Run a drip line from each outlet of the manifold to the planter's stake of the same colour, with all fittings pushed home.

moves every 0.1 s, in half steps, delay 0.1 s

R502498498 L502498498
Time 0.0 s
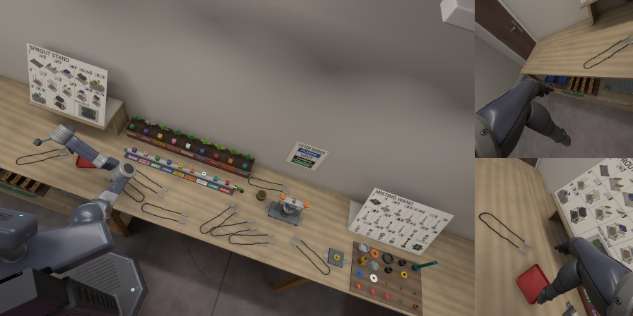C558 R342820441500600500451500587096t515488623i521606624m504606625r487607622l472604602e415816403 L255816367500600500549500413096t515512623i521394624m504394625r487393622l472396602e240805283

Lm500502500
Li498500500m500519499r500511501l500502501
R500500498 Li496500500m500544485r500542494l502524507
L500500498i495500500m501554462r502563467l506554496
Lm502539457r503549448l507560468
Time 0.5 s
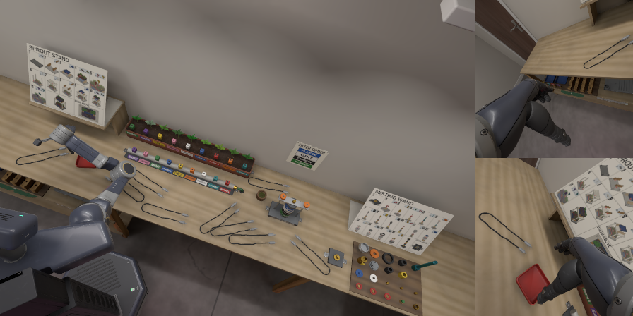C558 R342820441500600500451500587096t515488623i521606624m504606625r487607622l472604602e415816403 L255816367500600500549500413085t515512623i518395624m504430616r487425619l473413608e240805283

Li498500500m502516471r502521458l504536455
Ll501510466
Lm500501494l500500487
Lm500500495r500500498
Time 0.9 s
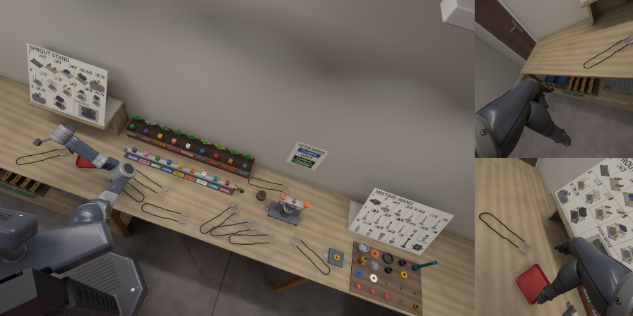C558 R342820441500600500451500587096t515488623i521606624m504606625r487607622l472604602e415816403 L255816367500600500549500413071t515512623i515395624m506456579r490461570l478462564e240805283

Rm500498500 Lr500500498l501500498
Ri498500500m500481499r500489501l500498501 Lr500500498
Ri496500500m500456485r500458494l502476507 Lr500500498
Ri495500500m502446462r502437467l506446496 Ll500499499
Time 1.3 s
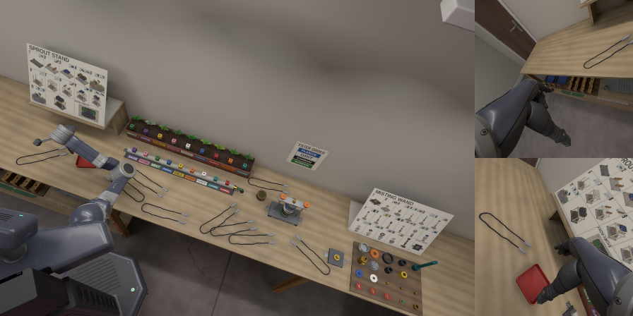C558 R342820441500600500451500587091t515488623i519605624m504582622r487588622l472596606e415816403 L255816367500600500549500413072t515512623i515394624m506456574r490461568l479462561e240805283

Rm502461457r503451448l507440468 Lr500499499
Ri498500500m502484471l505464455 Lr500499499l500499499
Rl501490466
Rm500499494l500501485
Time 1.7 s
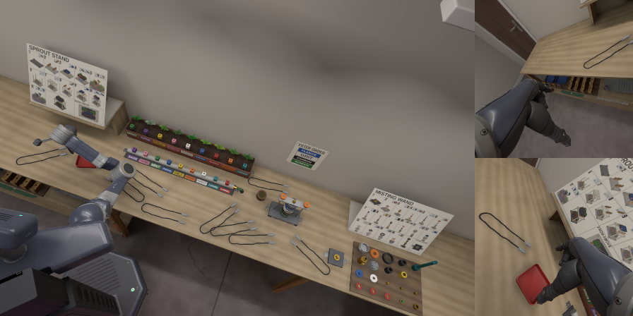C558 R342820441500600500451500587072t515488623i516605624m506544580r490539572l479538569e415816403 L255816367500600500549500413072t515512623i515394624m506456574r490460567l479461560e240805283

Rm500500495r500501495
R502494498l500501497 L502494498
R502484498e500484500 L502482498e500484502
R502468498e500470500 L502468498e500470502
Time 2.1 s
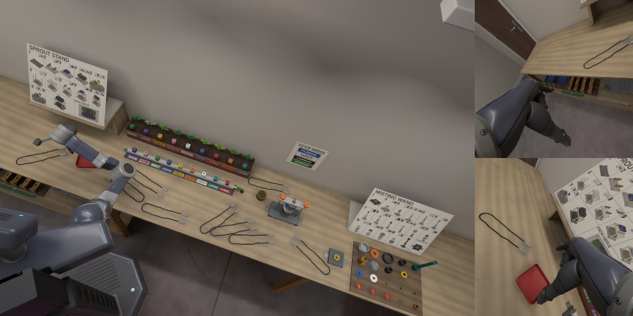C558 R342819441500600500451500587072t515488623i515606624m506544574r490540567l478539560e415816403 L255816367500600500549500413072t515512623i515394624m506456574r490460567l479461560e240805283

R502456498e498460502 L500458498e500460502
R500450498e495456503 L500452498e499456506
R500458498e496460501 L502456498e499462504
R500460498e498462500 L502460498e499462504
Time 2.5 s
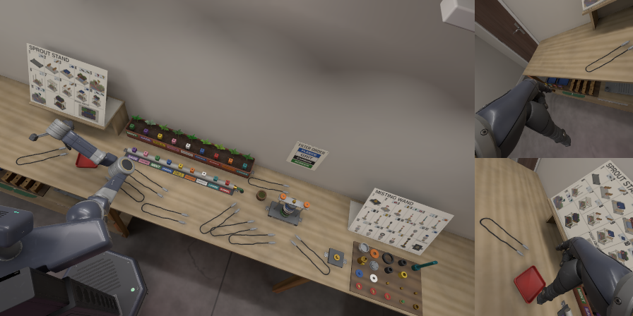C558 R342809441500600500451500587072t515488623i515606624m506544574r490540566l478539560e415807404 L255806367500600500549500413072t515512623i515394624m506456574r490460567l479461560e239796283

R502464498e500464500 L502464498e500464502
R502466498e500466500 L500466498e500466502
R502468498e500470498 L500468498e500468502
R500464498e498466500 L502462498e500466502
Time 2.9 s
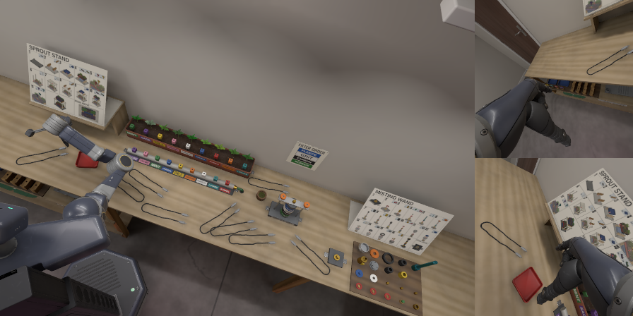C558 R342801441500600500451500587072t515488623i515606624m506544574r490540566l478539560e415797404 L255797367500600500549500413072t515512623i515394624m506456574r490460567l479461560e239787283

R500464498e498464500 L502464498e500466502
R502462498e498464500 L502464498e500464502
R502464498e500464500 L500464498e500464502
R502470498e500468498 L502468498e500468500
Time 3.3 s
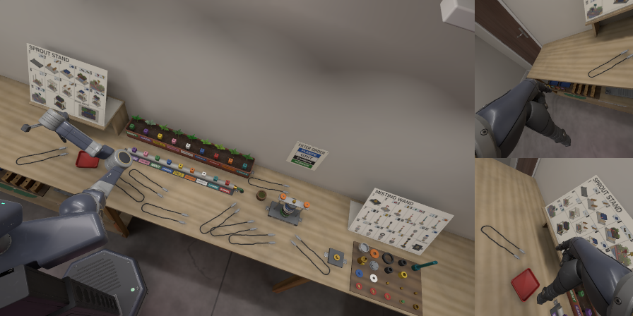C558 R342794441500600500451500587072t515488623i515606624m506544574r490540566l478539560e415791404 L255790367500600500549500413072t515512623i515394624m506456574r490460567l479461560e240781283

R502480498e501476496 L502480498e502476498
hold
hold
hold
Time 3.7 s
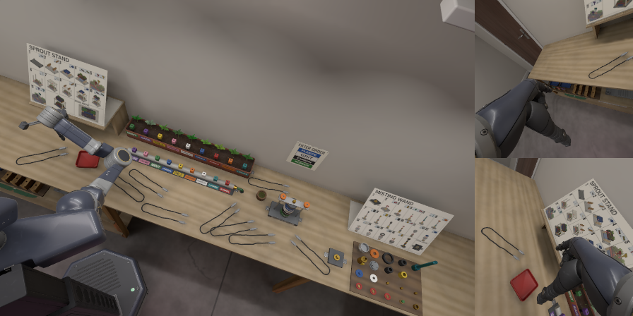C558 R342791441500600500451500587072t515488623i515606624m506544574r490540566l478539560e415787403 L255787367500600500549500413072t515512623i515394624m506456574r490460567l479461560e240776282

hold
hold
B500498498
B501492491
B502483480
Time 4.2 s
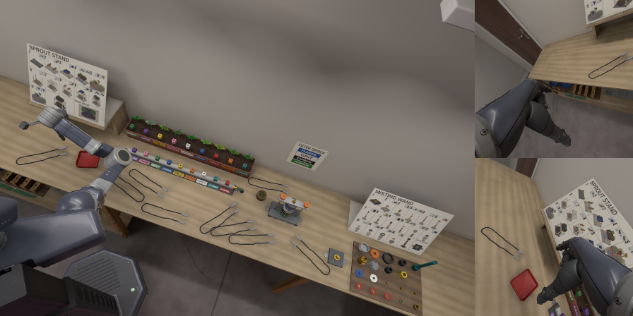C558 R343790441500600500452500588072t515488623i515606624m506544574r490540566l478539560e418786403 L256787368500600500548500413072t515512623i515394624m506456574r490460567l479461560e241776285

B502473468
R511502506 L511496506 B502464457
B503455448
B503449441
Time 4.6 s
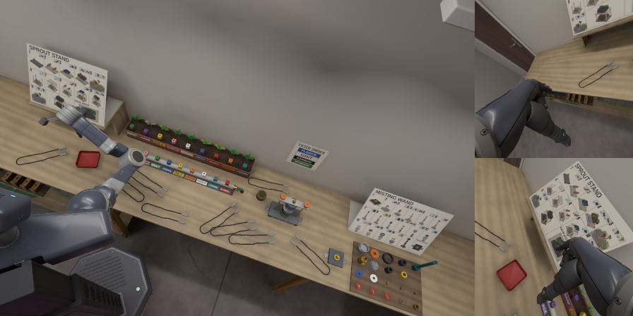C558 R370791451500600500462500592072t515488623i515606624m506544574r490540566l478539560e445787404 L276787387500600500539500408072t515512623i515394624m506456574r490460567l479461560e254775309

B503444435
B502440429
B502436425
B502434423
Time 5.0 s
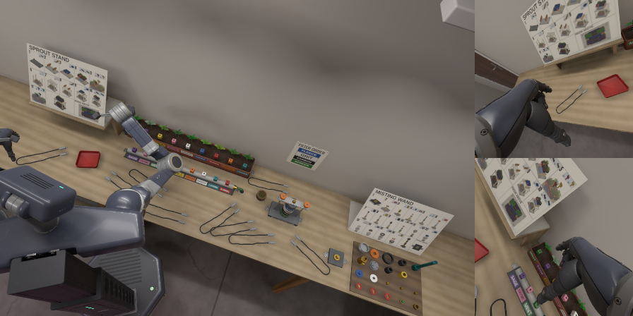C558 R426791460500600500482500598072t515488623i515606624m506544574r490540566l478539560e490786399 L321787417500600500519500402072t515512623i515394624m506456574r490460567l479461560e284776346

B503434423
B502436425
B502439428
B502444433
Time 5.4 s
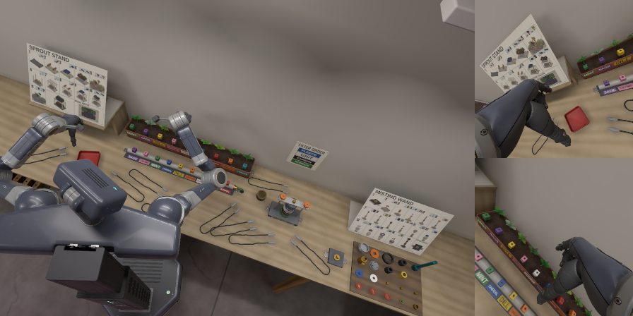C558 R490791455500600500505500600072t515488623i515606624m506544574r490540566l478539560e538786381 L378787438500600499495499400072t515512623i515394624m506456574r490460567l479461560e324776378

B503449440
B503456448
B503463457
B502472466
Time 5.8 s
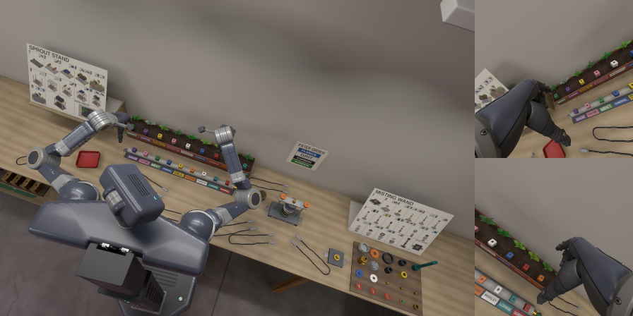C558 R537791442499600500523500597072t515488623i515606624m506544574r490540566l478539560e568786363 L423787445499600500478500403072t515512623i515394624m506456574r490460567l479461560e357775394

B501481477
B501491489
hold
hold
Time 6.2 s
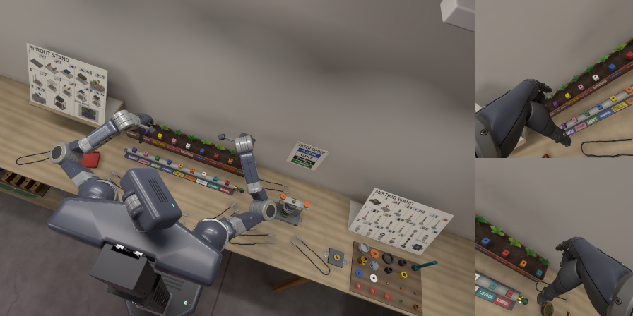C558 R551791436499600500528500596072t515488623i515606624m506544574r490540566l478539560e575786357 L438787445499600500472500404072t515512623i515394624m506456574r490460567l479461560e366776398

hold
hold
hold
hold
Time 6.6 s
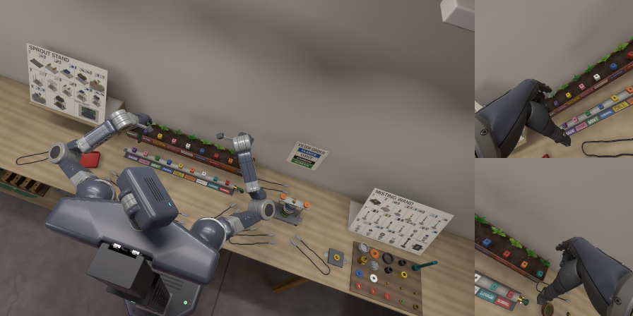C558 R550791436500600500528500596072t515488623i515606624m506544574r490540566l478539560e575786357 L437787446500600500472500404072t515512623i515394624m506456574r490460567l479461560e366776398

hold
hold
hold
R501498496t500501500i500499500 Lt500499500i500501500
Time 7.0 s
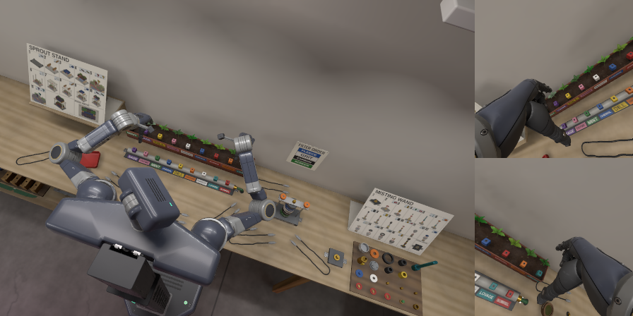C558 R550791436500600500528500596072t515488623i515606624m506544574r490540566l478539560e575786357 L437787446500600500472500404072t515512623i515394624m506456574r490460567l479461560e366776398

R510494490503498505500t500509502i500491502 Lt500491502i500509502
R524490480509494508500t500513501i500488501 Lt500487501i500512501
R549496466510492510500t500514499i500485496 Lt500486499i500515496
R573502456510492510500t500511494i500488491 Lt500489494i500512491
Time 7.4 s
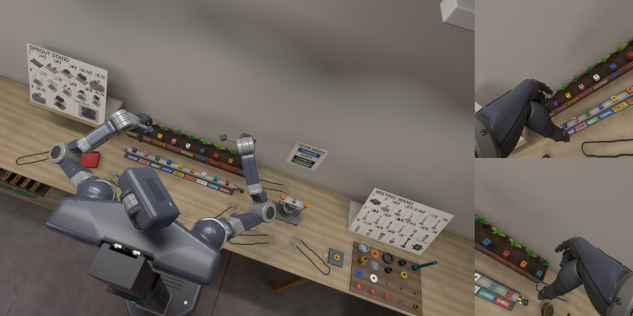C558 R552790434497600503526498596059t515496625i515597625m506544574r490540566l478539560e576788354 L437787446500600500472500404059t515504625i515403625m506456574r490460567l479461560e366776398

R587520456507494505500t500511488i501487483 Lt500489488i501513483
R594536462504496499500t501511485i501489487e514534433 Lt501489484i501511487
R597552470499498494500t501511488i501490493 Lt501489488i501510493
R596562476498500489500t501512493i501490498 Lt501488494i501510499
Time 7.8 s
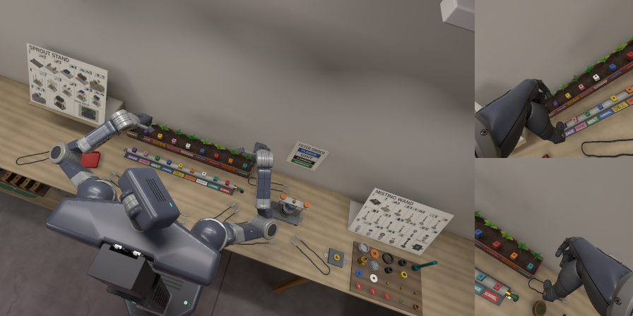C558 R571794426493599508522494597033t516513613i516577609m506544574r490540566l478539560e580797339 L437787446500600500472500404033t516487613i516422609m506456574r490460567l479461560e366776398

R592570484496500487500i500495500 Lt500490498i500505500
R591574490496502487500t500503499i500495500 Lt501492499i501505499
R588580497495504485500t500504500i500499500e494518477 Lt500501499i501504498r500500499l500500499
R587584501495504483500t500503499i501492497m500500499r500500499l501500499e495512483 Lt500492496i502513494m500500497r500500497l500500498
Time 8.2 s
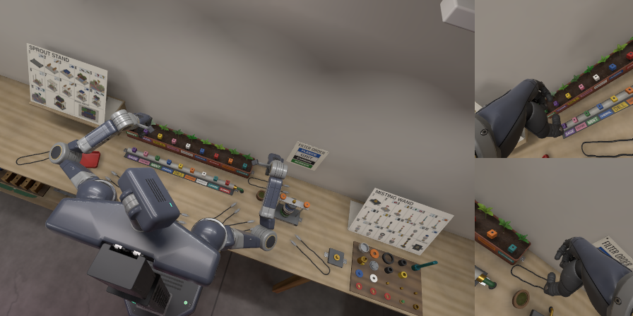C558 R595812422502600505522495597017t517524606i517568608m506544574r490540566l478539560e579804329 L437787446500600500472500404014t517474606i517432607m506456574r490460566l479461560e366776398

R582586504493504481500t500500501i500498500m501500500r499500500l501500500 Lt500499500i500501501m499500500r500500499l501500500
R578588506494506479500t500501499i500497499m500500501r499500500 Lt500499501m500500501r500500501l500500501
R573590511492506476500t501514495i502488495m500500498r500500498l500500499 Li499495503l500500501
R569590514490508474500t501502500i500501501m499500500r501500500l500500501
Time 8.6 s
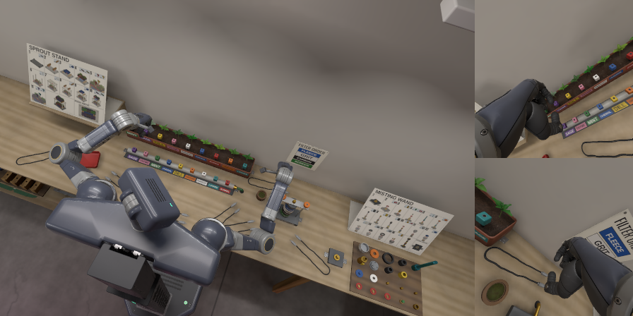C558 R611829423515599500524497597014t517526606i518565607m507543574r490540566l479539559e577806328 L437787446500600500472500404011t517472606i518436607m506457574r490460565l479461559e366776398

R562590517491508470500m500500501l500500501
R556590518489510468500r500500501e489502530
R544582516488512465500e487500536
R532568516488510463500
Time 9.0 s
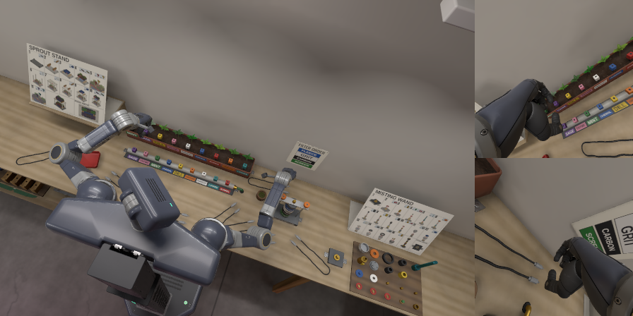C558 R627849426534593489530500595011t518529606i518565608m506543574r490540566l479539560e575807333 L437787446500600500472500404012t517473606i517434608m506456574r490460566l478461560e366776398

R516548511491508470500
R507524507494506479500
R499508504
R498500502
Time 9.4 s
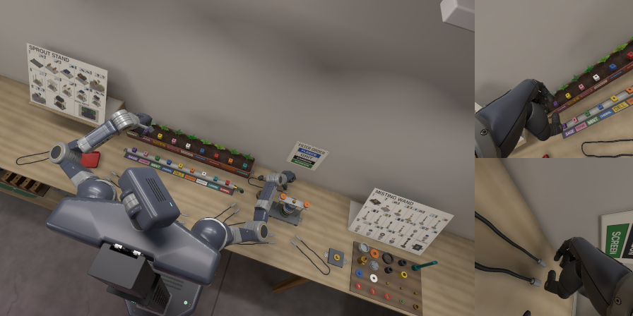C558 R633861428553582479536501593012t518528606i518566608m506543575r490540566l479539560e572808340 L437787446500600500472500404012t517473606i517434608m506456574r490460566l478461560e366776398

hold
hold
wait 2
R496496497 L499498496
hold
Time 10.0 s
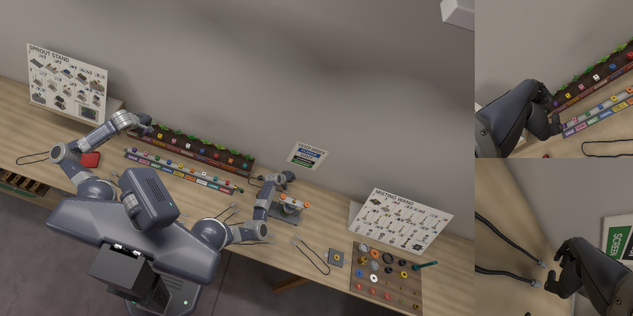C558 R632861428553582479536500593012t518528606i518566608m506543575r490540566l479539560e572808340 L437787446500600500472500404012t517473606i517434608m506456574r490460566l478461560e366776398

hold
R500498498
hold
R500502500
R504522503500504498500
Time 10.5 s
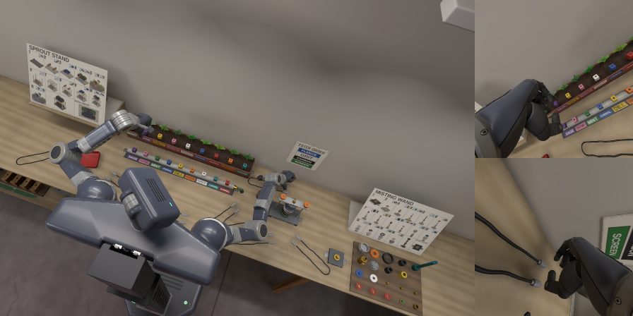C558 R633861428553582479536500593012t518528606i518566608m506543575r490540566l479539560e572808340 L437787446500600500472500404012t517473606i517434608m506456574r490460566l478461560e366775398

R507542507499506496500
R503538507
R502522502
R502510502
